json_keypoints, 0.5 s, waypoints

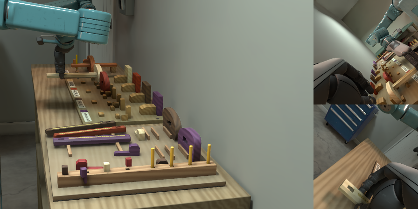R 385 3 48, 4 3 -100, 28 96 4, 14, tips 15 32 124, 24 61 125, 6 62 124. L 565 144 164, -9 -52 -85, 14 84 -53, 5, tips 15 -37 124, 21 -56 125, 4 -57 125. Base. Camera -162 -1548 424, 50 82 -28, 86 -51 4
{"right": {"points": [381.2, -0.8, 168.2, 380.6, -13.8, 47.7, 390.2, 19.3, 49.0], "thumb": [14.9, 31.6, 124.3], "index": [24.5, 60.5, 125.5], "middle": [6.2, 61.6, 124.3]}, "left": {"points": [575.6, 206.9, 265.4, 566.6, 154.5, 157.1, 563.1, 133.6, 170.3], "thumb": [15.0, -36.7, 124.2], "index": [20.9, -56.2, 125.0], "middle": [4.2, -57.2, 125.4]}, "base": [0.0, 0.0, 0.000]}

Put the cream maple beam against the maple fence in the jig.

{"right": {"points": [429.1, -12.3, 168.3, 430.5, -18.5, 48.0, 436.2, 1.0, 48.8], "thumb": [16.9, 46.6, 119.7], "index": [22.9, 52.2, 122.7], "middle": [6.5, 55.8, 121.8]}, "left": {"points": [575.6, 206.9, 265.4, 566.6, 154.6, 157.0, 563.1, 133.6, 170.4], "thumb": [15.1, -36.5, 124.2], "index": [20.9, -56.4, 125.0], "middle": [4.2, -57.2, 124.7]}}
